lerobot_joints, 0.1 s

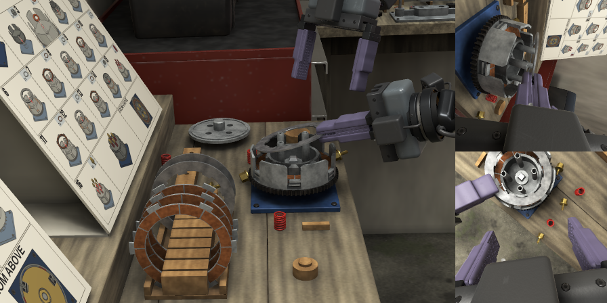R joints -13 -6 3 103 -45 -74 -10, 384 -128 151, 22 26 -94, 77 -64 0, 94. L joints -20 -10 -18 72 -4 17 72, 392 -31 104, 88 -38 -28, 26 -11 96, 1. Torso joints 786. Base. Camera 472 873 468, 6 -92 -40, -100 -5 -5
{"right_j1.pos": -12.8, "right_j2.pos": -6.0, "right_j3.pos": 3.3, "right_j4.pos": 103.3, "right_j5.pos": -44.6, "right_j6.pos": -74.0, "right_j7.pos": -10.4, "right_grip.pos": 100, "left_j1.pos": -19.9, "left_j2.pos": -9.6, "left_j3.pos": -18.1, "left_j4.pos": 71.6, "left_j5.pos": -4.4, "left_j6.pos": 16.9, "left_j7.pos": 72.0, "left_grip.pos": 1, "t1.pos": 786.1, "forward.pos": 0.0, "left.pos": 0.0, "turn_left.pos": 0.0}

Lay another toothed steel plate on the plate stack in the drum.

{"right_j1.pos": -12.8, "right_j2.pos": -5.8, "right_j3.pos": 3.2, "right_j4.pos": 103.2, "right_j5.pos": -44.5, "right_j6.pos": -73.8, "right_j7.pos": -10.4, "right_grip.pos": 100, "left_j1.pos": -18.0, "left_j2.pos": -8.6, "left_j3.pos": -20.0, "left_j4.pos": 68.0, "left_j5.pos": -2.0, "left_j6.pos": 19.5, "left_j7.pos": 74.7, "left_grip.pos": 0, "t1.pos": 786.9, "forward.pos": 0.0, "left.pos": 0.0, "turn_left.pos": 0.0}
